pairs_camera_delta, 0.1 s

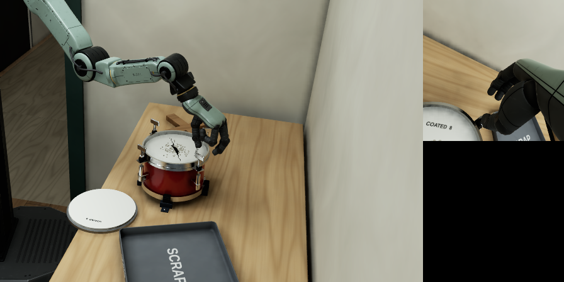R -11 14 1659, -9 87 49, 92 27 -30, 40, tips 19 26 148, 31 85 150, 8 86 150, -14 49 79. Base. Camera 1848, 9 -87 -49

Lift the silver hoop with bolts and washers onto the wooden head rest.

position x=+2 y=-5 z=+8 rotation rx=+0.1 ry=+0.1 rz=+0.1 grip=-1 thumb thumb_x=+0 thumb_y=+1 thumb_z=+0 ring ring_x=+0 ring_y=+0 ring_z=+0 | base forward=+0 left=+0 turn_left=+0.0
